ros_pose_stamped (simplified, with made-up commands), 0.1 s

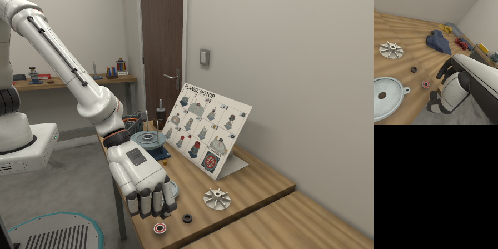R 515 -463 76, 1 -1 -100, 53 -85 1, 27, tips 23 32 155, 24 100 156, 9 62 106, -14 57 93, -30 55 85. Base. Camera 459 -889 512, 30 86 -41, 95 -32 3
pose: {position: {x: 0.5152, y: -0.4629, z: 0.0756}, orientation: {x: 0.961, y: 0.276, z: 0.003, w: 0.006}}
gripper: {position: 0.0274}
thumb: {thumb_x: 0.0232, thumb_y: 0.0323, thumb_z: 0.1551}
index: {index_x: 0.0235, index_y: 0.1001, index_z: 0.1563}
middle: {middle_x: 0.0087, middle_y: 0.0619, middle_z: 0.1056}
ring: {ring_x: -0.0138, ring_y: 0.0568, ring_z: 0.0935}
little: {little_x: -0.0304, little_y: 0.0555, little_z: 0.0845}
base: {forward: 0.0000, left: 0.0000, turn_left: 0.000}

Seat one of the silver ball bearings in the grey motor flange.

pose: {position: {x: 0.5239, y: -0.4706, z: 0.0515}, orientation: {x: 0.966, y: 0.260, z: 0.004, w: 0.010}}
gripper: {position: 0.0273}
thumb: {thumb_x: 0.0232, thumb_y: 0.0322, thumb_z: 0.1550}
index: {index_x: 0.0234, index_y: 0.1001, index_z: 0.1558}
middle: {middle_x: 0.0087, middle_y: 0.0619, middle_z: 0.1062}
ring: {ring_x: -0.0138, ring_y: 0.0568, ring_z: 0.0936}
little: {little_x: -0.0299, little_y: 0.0552, little_z: 0.0849}
base: {forward: -0.0001, left: -0.0001, turn_left: 0.000}
